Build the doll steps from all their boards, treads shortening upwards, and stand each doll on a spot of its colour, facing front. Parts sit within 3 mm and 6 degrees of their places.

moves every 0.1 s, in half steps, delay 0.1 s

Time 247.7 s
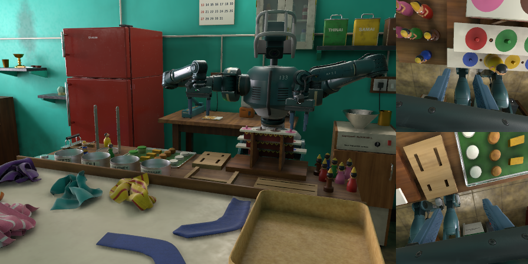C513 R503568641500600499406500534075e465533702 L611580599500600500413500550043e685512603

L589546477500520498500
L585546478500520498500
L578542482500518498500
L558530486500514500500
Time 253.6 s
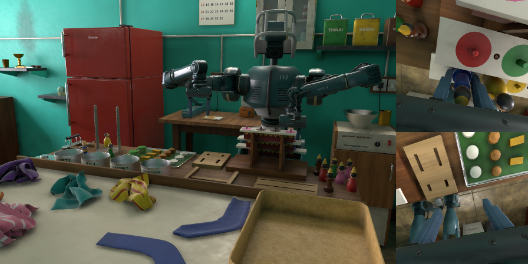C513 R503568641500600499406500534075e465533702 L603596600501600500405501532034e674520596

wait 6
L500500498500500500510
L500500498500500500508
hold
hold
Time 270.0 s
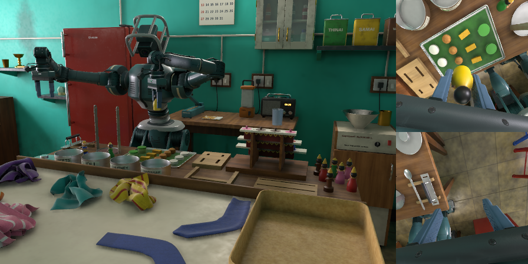C513 R305554685500600499406500534075e300529754 L459560628500600500449500586035e524519662

L600510462500480498500
L600512463500480498500
L601512465500482500500
L604512469500482500500
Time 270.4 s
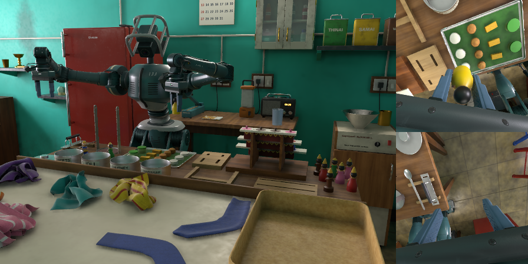C513 R305553685500600499406500534075e300530754 L481563620500600500437500577035e535523669

L605510473500482500500
L603510475500482498500e529510530
L604512479500482498500
L604512481500482500500
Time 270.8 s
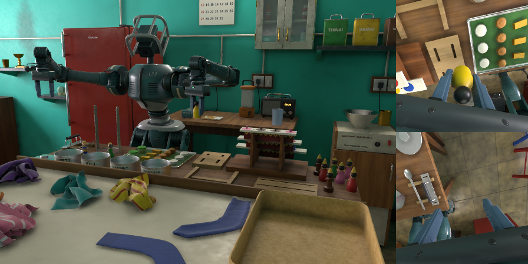C513 R305553685500600499406500534075e300529754 L504565614500600501427499568035e543527676

L607512483500482500500
L607512485500482498500
L606512489500482498500
L607512491498482498500
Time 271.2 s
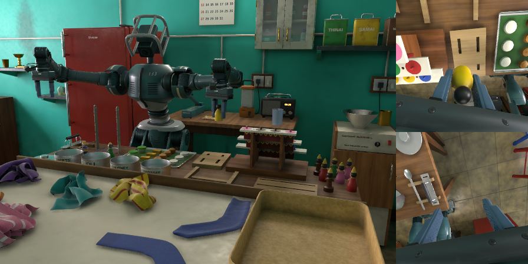C513 R305553685500600499406500534075e300529754 L528568610500600501418499557035e547530680

L607512493498482500500
L605512495500482500500
L608514499500482498500
L606518499500482498500e492492492
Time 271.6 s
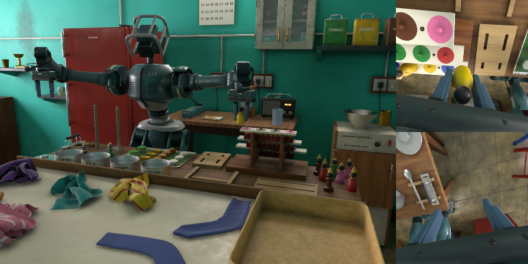C513 R305553685500600499406500534075e300529754 L551571609499600501411499545035e548532682

L592532500500486498500
L574546500500488498500
L549568499500492500500
L524580499
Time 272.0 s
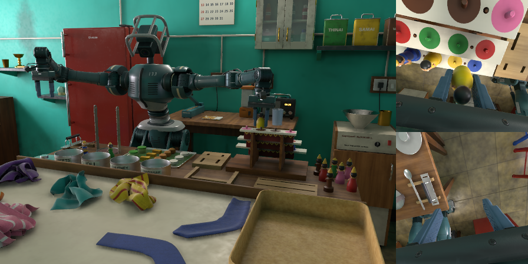C513 R305553685500600499406500534075e300530754 L572578610500600501406499535035e546531679

L508568500500498498500
L502546502
L500522500
hold
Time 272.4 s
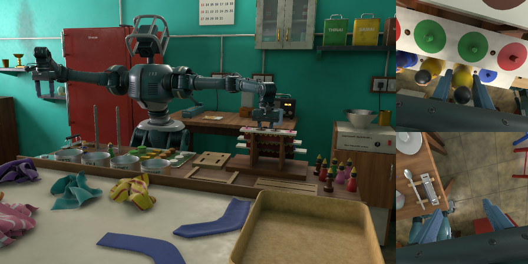C513 R305553685500600499406500534075e300530754 L575592610500600501405500533035e546536679

hold
hold
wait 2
L498502500
L498504502500500502500
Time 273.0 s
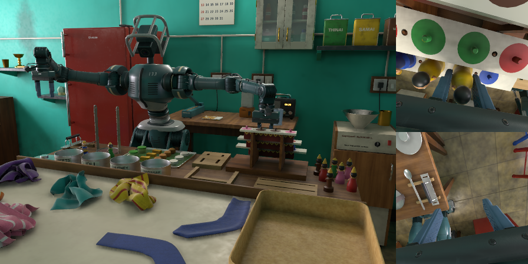C513 R305553685500600499406500534075e300530754 L575593610500600501405500533035e546536679

L498508502
L500510500
L500512500
L500512500
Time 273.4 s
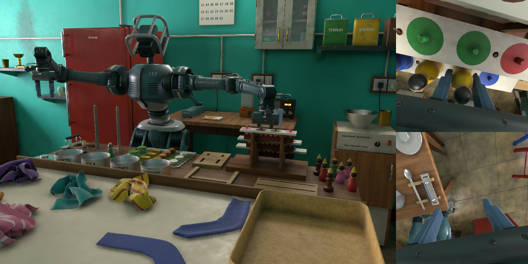C513 R305553685500600499406500534075e300530754 L575595610499600501405499533035e546536679

L500510502
L500510500
hold
L500500500
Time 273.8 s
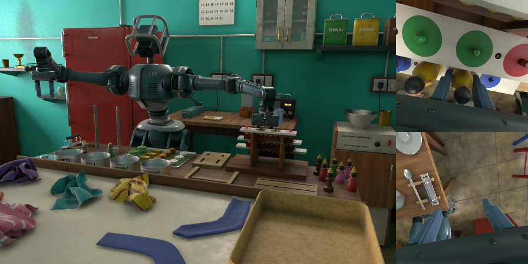C513 R304553685500600499406500534075e300530754 L575596610500600501405500533035e546537679

hold
hold
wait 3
L500500500500500500510
L500500500500500500508
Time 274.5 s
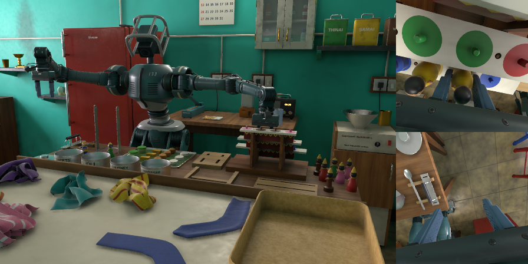C513 R305553685500600499406500534075e300530754 L575596610500600501405499533035e546537679

hold
hold
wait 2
L500482500
L500462500
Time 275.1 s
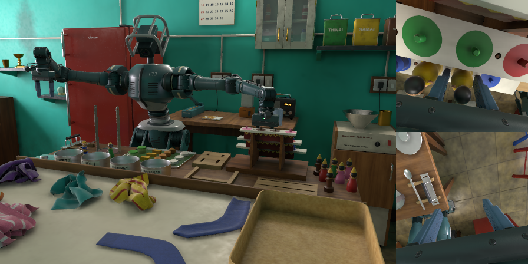C513 R305553685500600499406500534075e300530754 L575596610500600501405499533043e546537679

L498434500
L496414501
L485408497502498500500
L469416497502494500500
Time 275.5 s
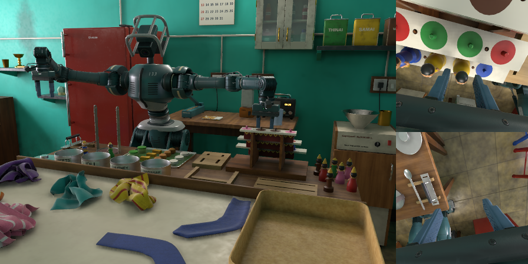C513 R305553685500600499406500534075e300530754 L575583610499600501405499533043e546534679

L439440493500488500500
L412466493500484500500
L398486492500480500500
L392496491500478500500e502496502
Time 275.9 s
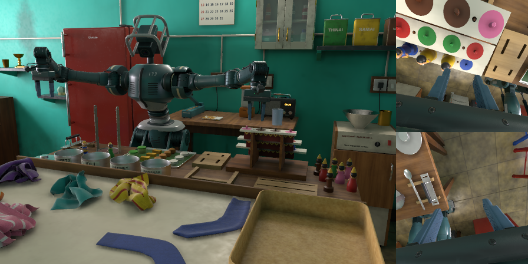C513 R305553685500600499406500534075e300530754 L562569609500600501403500525043e547531680

L388500494500478500500
L389500496500478502500
L387502496502478502500
L387502498500478502500
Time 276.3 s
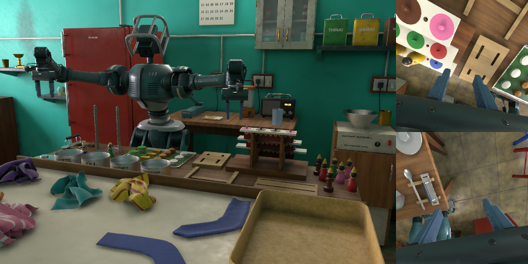C513 R305553685500600499406500534075e300529754 L538568607500600501400500508043e546530680

L387502500500478502500
L390500502500478502500e476488475
L390500504500478500500e471484472
L391500508500478500500e469486470
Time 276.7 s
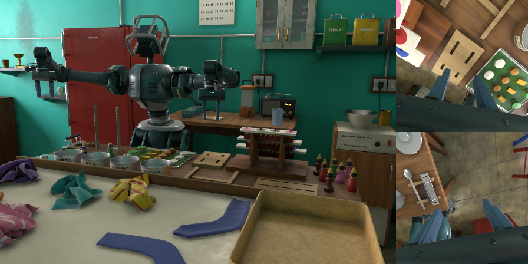C513 R305553685500600499406500534075e300530754 L513569607500600501400500492043e542529674

L390500510500478502500e464488467
L390500510500478502500e460488466
L392500512500478500500e456486467
L390500514500478500500
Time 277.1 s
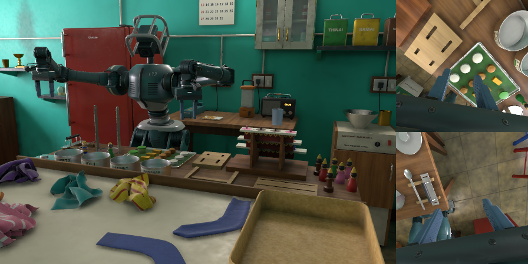C513 R305553685500600499406500534075e300530754 L489569609500600501403501475043e534526667

L391500516500478502500
L391500518500478502500
L394500519500478500500
L392500522500478500500e435480473
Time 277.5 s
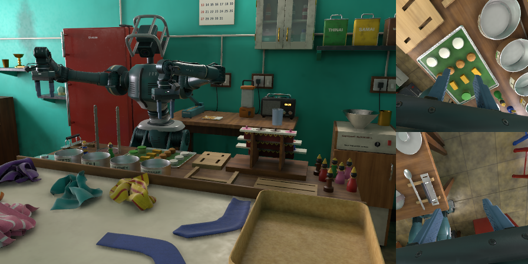C513 R305553685500600499406500534075e300530754 L464569612500600501409501459043e522523659

L393500524500478502500
L393500526500478502500
L395502527500480500500
L394500530500480500500
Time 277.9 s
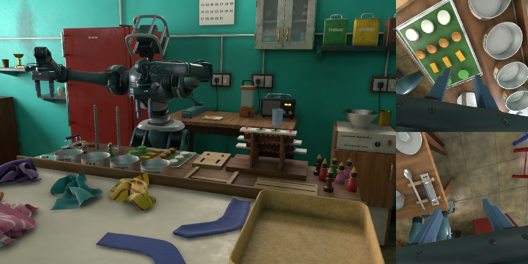C513 R305553685500600499406500534075e300529754 L441569617500600501417501444043e506520653

L394500532500478500500e418488491
L397502533500478500500e415488496
L399506533500480502500e414496499
L405518533500482502500e418504502
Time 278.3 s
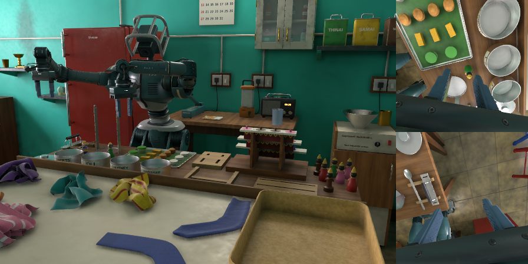C513 R305553685500600499406500534075e300530754 L417569624501600501427501431043e487518650

L426542527500484500500
L451568517500490500500
L475586508500494502500
L491592504
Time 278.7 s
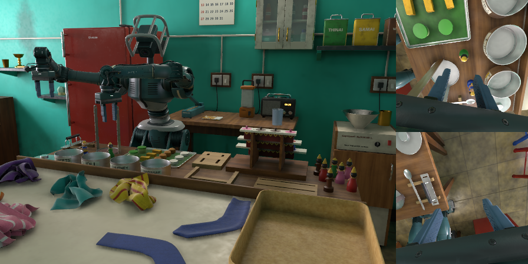C513 R304553685500600499406500534075e300529754 L400578629501600501436501424043e472522650

L498574500
L500550500e500518498
L500522500
L500506500
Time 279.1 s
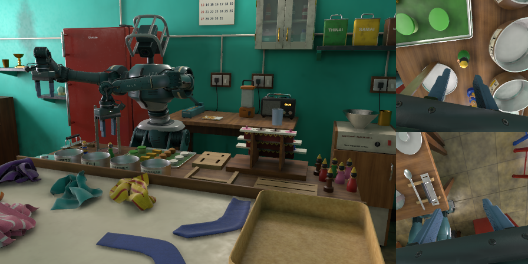C513 R305554685500600499406500534075e300530754 L399594630500600501436501423043e471530649

hold
hold
L507514494
L510534490
L508558490
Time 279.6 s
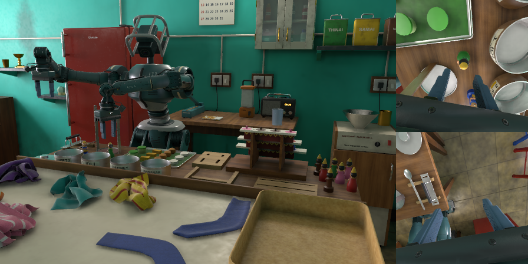C513 R304553685500600499406500534075e300530754 L400596630500600501436501423043e471530649

L505572493
L502570498
L500558500
L500544500
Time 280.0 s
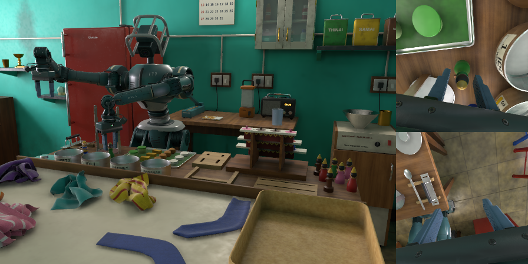C513 R305553685500600499406500534075e300530754 L401610628500600502436501423043e471538649

L500530500
L500514500
hold
hold
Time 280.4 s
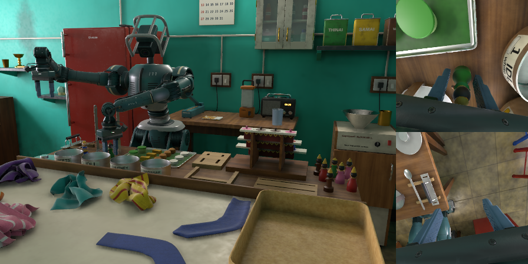C513 R305553685500600499406500534075e300530754 L401617628500600501436501423043e470542649

hold
L500500500500500500460
L500500500500500500460
L500500500500500500460
hold
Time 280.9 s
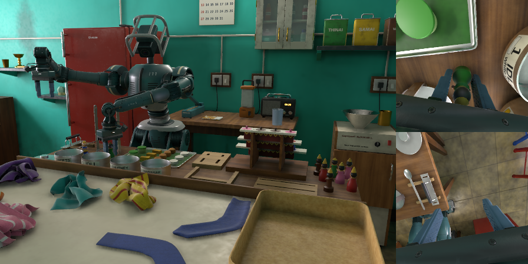C513 R305553685500600499406500534075e300530754 L401617628500600501436501423035e470542649

hold
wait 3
R500500500500500500469 L500484500e496482499
R502502498500502500500 L500464500e502470498
R512508491500512500500 L498438500e506466499
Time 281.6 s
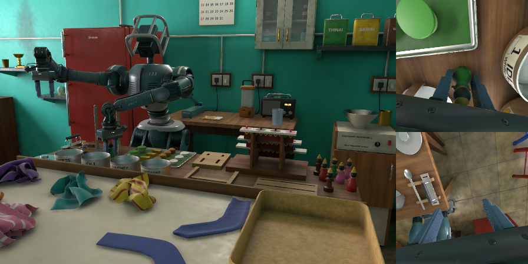C513 R305553685500600499406500534073e300529754 L401616628500600501436501423034e470541649

R526516480500526500500 L502418500
R545528463500544500500 L502400500
R563540451500560500500 L505398503500502498500
R571546443500570500500 L513402503500506498500
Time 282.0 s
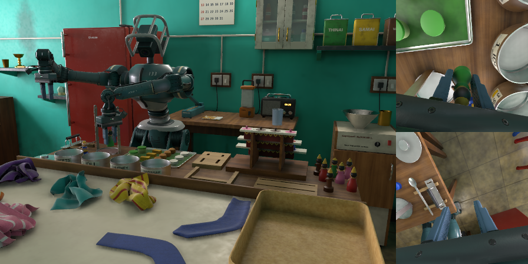C513 R310557681500600499415500552044e300530750 L401599628500600501436501423034e473532649

R575546440500576500500 L526410507500514500500e528450504
R578548438500578500500 L552430513500526500500
R576548438498578500500 L578456520500538500500
R578548438498578500500 L593474524500544500500
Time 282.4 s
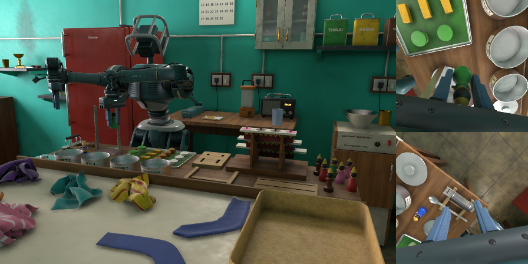C513 R327567668500600500455500589044e304532736 L407580630500600500428501431034e480522650

R577548440498578500500e533504435 L598482525500548500500
R575548440498578500500e537506436 L600488527502550500500
R576548438498578498500 L602490527502550498500
R578548438498578498500 L602490527500552498500e599502531
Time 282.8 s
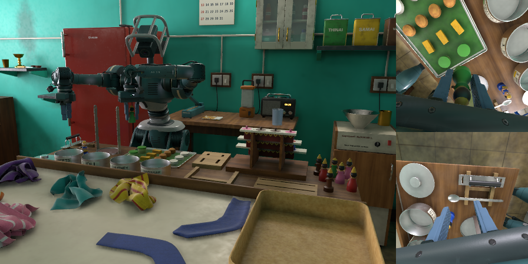C513 R344578654499600500513500599044e312534721 L428575636500600500408500460034e502521652

R575546440500576500500 L602488525500550500500
R571546443500572500500 L602488527502550500500
R566542446498566500500 L600490525502550498500
R549530461498552500500 L593490524500548498500
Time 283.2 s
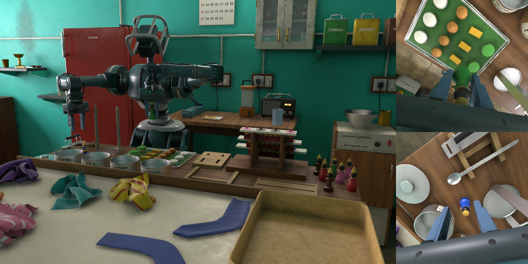C513 R361589641500600500565500576044e325538706 L451572642500600501400500498034e524523660

R531520475498534500500 L587490522500544500500
R515510486498518500500 L567494518500532500500
L543496511500522498500
L520498506
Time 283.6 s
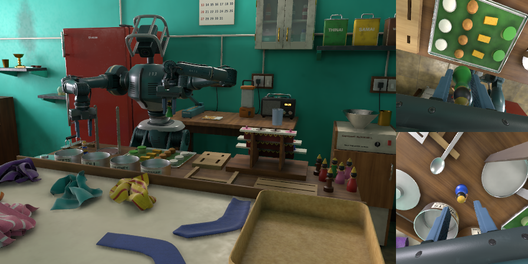C513 R369594634499600500584501555044e332540700 L469570647499600500404499529034e539528672

hold
R500500500 L502500500502500500500
hold
hold
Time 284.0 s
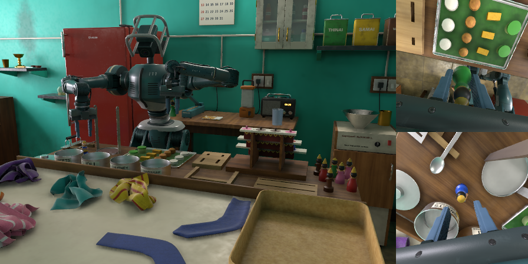C513 R369594634500600499584501554044e332540700 L472570647501600501406500534034e541528673

R497516507500498500500
R494534511500496500500
R494558510
R499570504500498500500
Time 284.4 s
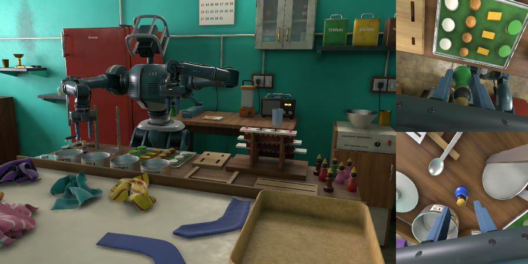C513 R368597635500600499583501556044e331542701 L472570647500600501406500534034e541528673

R500568502
R500558500
R500542500
R500528500
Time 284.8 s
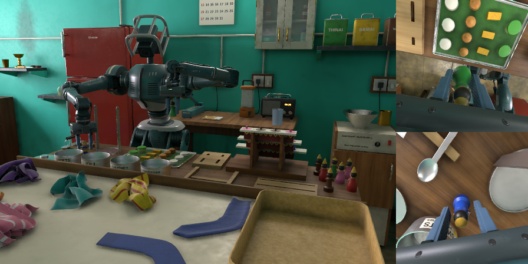C513 R368612636500600500583501556044e332549701 L472570647501600501406500534034e541528673

R500514500
hold
hold
R500500500500500500460
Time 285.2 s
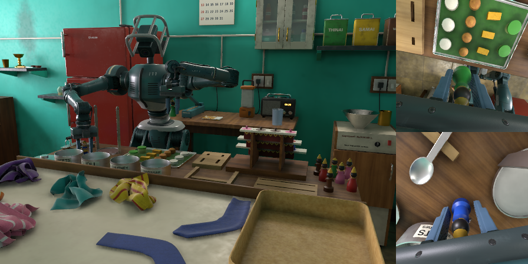C513 R368616636500600499583501556044e332551701 L472570647501600501406500534034e541528673

R500500500500500500460
R500500500500500500462
hold
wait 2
R500488500
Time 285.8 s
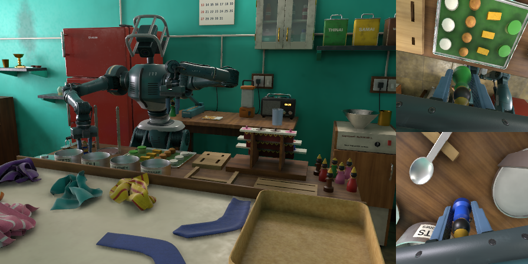C513 R368616636499600499583501556034e332551701 L472570647501600501406500534034e541528673

R500472500
R504452501500494500500
R511436502500490500500
R513416501500488500500
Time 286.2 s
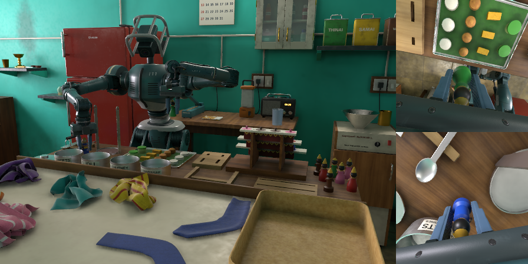C513 R368610636500600499582501558034e331548701 L472570647501600501406500534034e541528673

R513404503502486500500
R515396503502484500500
R519396504500480500500
R530406508500466500500
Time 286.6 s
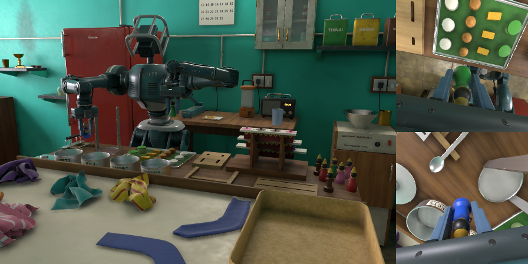C513 R371590637500600500575500566034e332538700 L472570647501600501406500534034e541528673

R544422515500448500500
R554454523500432500500
R560478532502418500500
R554494539502412500500
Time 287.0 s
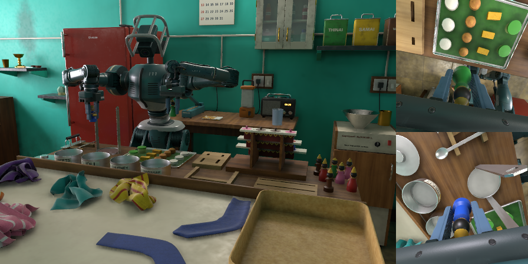C513 R380573640500600499545501589034e335531699 L472570647501600501406500534034e541528673

R549500545500410500500
R540504551500410500500
R533504556502410500500
R524504562502412500500
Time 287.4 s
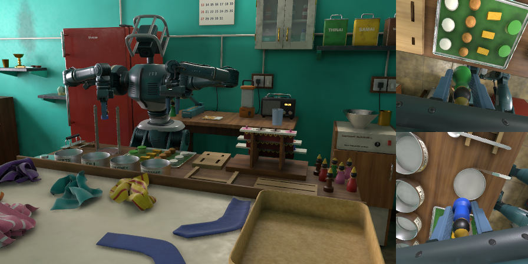C513 R391572650499600499478501598034e335531699 L472570647500600501406500534034e541528673

R515504568500410500500
R505504569500416500500
R501504567502424500500
R500502553502440500500
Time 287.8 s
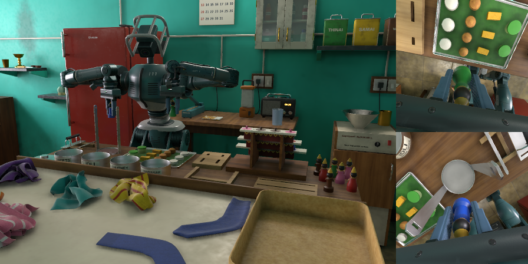C513 R394573665500600498422501563034e330533702 L472570647500600501406500534034e541528673

R498502537502460500500
R498502519502482500500
R499500504
R500498500500500500500
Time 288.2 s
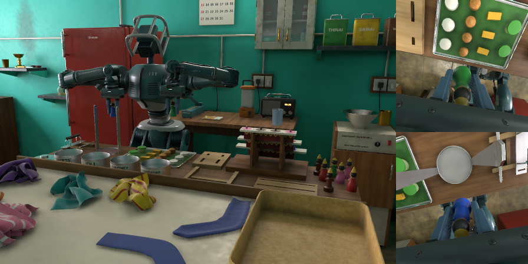C513 R394574673500600499406501535034e327534704 L472570647500600501406500534034e541528673

hold
R500500500
B500501500
B500503500
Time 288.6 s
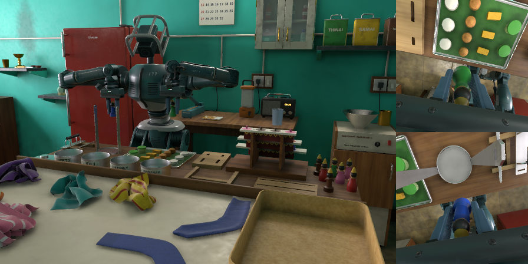C513 R394574673500600499406501534034e327534704 L472570647501600501406500534034e541528673

B500505500
B500507500
B500509500
B500511500
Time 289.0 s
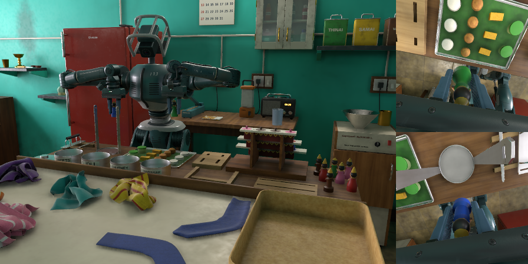C513 R396574672501600499406501535034e329534703 L474570647501600501406500534034e543528673

B500512500
B500514500
B500516500
B500519500
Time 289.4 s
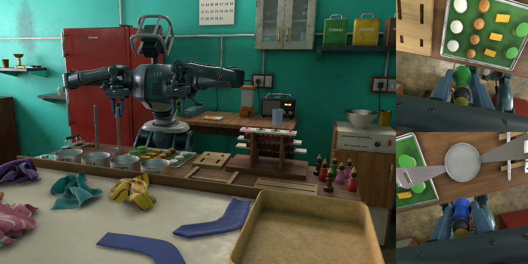C513 R402574671501600499406501535034e334534702 L480569645501600501406500534034e548528671

B500520500
B500522500
B500523500
B500525500
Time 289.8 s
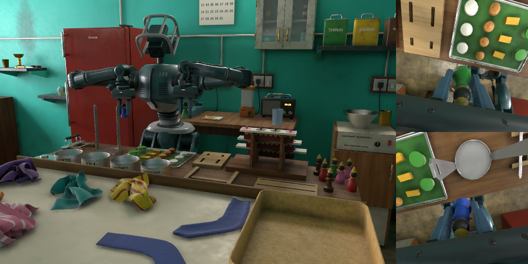C513 R410574667501600499406501535034e342534699 L488570641501600501406500534034e556528668

B500526500
B500527500
B500529500
B500531500
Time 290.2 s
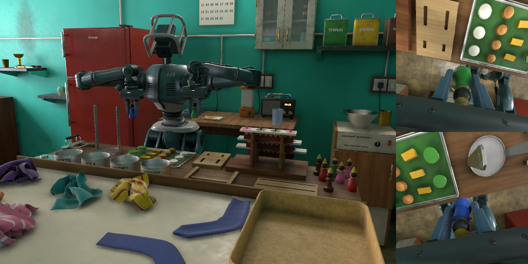C513 R421574663500600499406501535034e353534695 L500570638501600501406500534034e567528664

B500532500
B500533500
B500534500
B500535500
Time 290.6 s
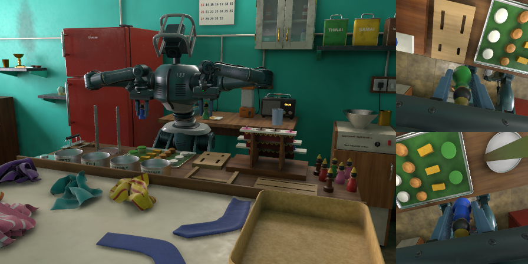C513 R435574659501600499406501535034e366534690 L513570633501600501406500534034e580528659

B500536500
B500537500
B500538500
B500538500
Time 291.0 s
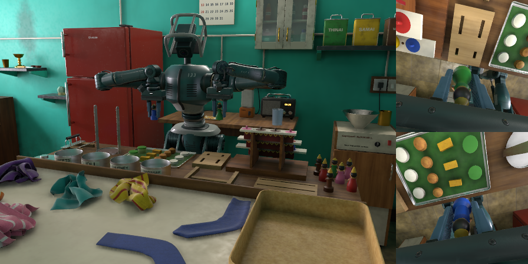C513 R450574653500600499406501535034e381534685 L528570627500600501406500534034e595528654

B500539500
B500539500
B500539500
B500540500
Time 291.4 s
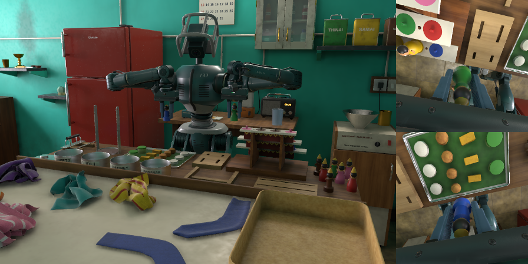C513 R466574647500600499406501535034e397534679 L545570621500600501406500534034e611528648

B500540500
B500540500
B500540500
B500540500
